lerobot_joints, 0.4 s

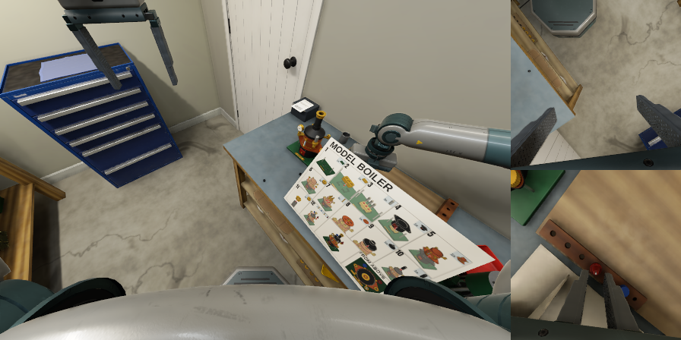R joints 85 67 -102 118 -100 76 74, 495 -385 84, 0 0 -100, -38 -93 0, 24. L joints 129 44 -108 99 -62 96 -120, 567 275 443, 0 0 -100, -16 99 0, 128. Torso joints 738. Base. Camera 129 -1 655, 59 0 -80, 0 -100 0
{"right_j1.pos": 85.2, "right_j2.pos": 67.1, "right_j3.pos": -102.2, "right_j4.pos": 117.6, "right_j5.pos": -99.6, "right_j6.pos": 76.1, "right_j7.pos": 74.2, "right_grip.pos": 19, "left_j1.pos": 128.7, "left_j2.pos": 44.5, "left_j3.pos": -107.7, "left_j4.pos": 98.6, "left_j5.pos": -62.1, "left_j6.pos": 96.4, "left_j7.pos": -119.6, "left_grip.pos": 100, "t1.pos": 738.5, "forward.pos": 0.0, "left.pos": 0.0, "turn_left.pos": 0.0}

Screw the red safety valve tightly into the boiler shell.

{"right_j1.pos": 82.2, "right_j2.pos": 66.1, "right_j3.pos": -102.9, "right_j4.pos": 116.0, "right_j5.pos": -102.0, "right_j6.pos": 73.4, "right_j7.pos": 73.8, "right_grip.pos": 19, "left_j1.pos": 128.7, "left_j2.pos": 44.5, "left_j3.pos": -107.7, "left_j4.pos": 98.6, "left_j5.pos": -62.1, "left_j6.pos": 96.4, "left_j7.pos": -119.6, "left_grip.pos": 100, "t1.pos": 738.5, "forward.pos": 0.0, "left.pos": 0.0, "turn_left.pos": 0.0}
